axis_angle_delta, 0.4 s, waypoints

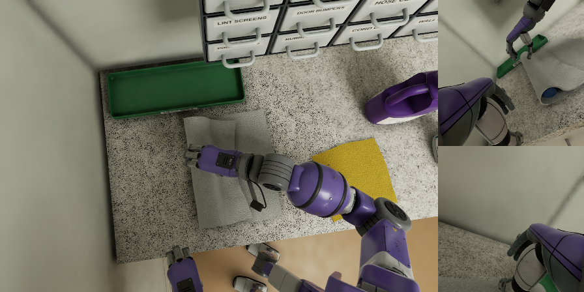R 399 -345 108, 42 9 -90, 91 3 42, 42, tips 15 18 124, 21 75 125, 4 75 125, -12 76 121. L 340 -105 122, 17 -2 -98, -62 78 -12, 42, tips 15 -18 124, 21 -75 125, 4 -76 125, -12 -76 122. Base. Camera 329 -286 951, 5 -15 -99, -94 -35 1

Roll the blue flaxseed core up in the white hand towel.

right position: -0.3 2.3 -0.3; rotation: -0.42 -0.45 0.79 8.0; gripper: 4.2; thumb: 0.0 0.0 0.0; index: 0.0 0.0 0.0; middle: 0.0 0.1 -0.1
left position: 1.2 2.8 0.1; rotation: -0.78 0.61 0.15 7.2; gripper: 4.2; thumb: 0.0 0.0 0.0; index: 0.0 0.0 0.0; middle: 0.0 0.0 -0.1; ring: 0.0 0.0 0.0
base: 0.0 0.0 0.0
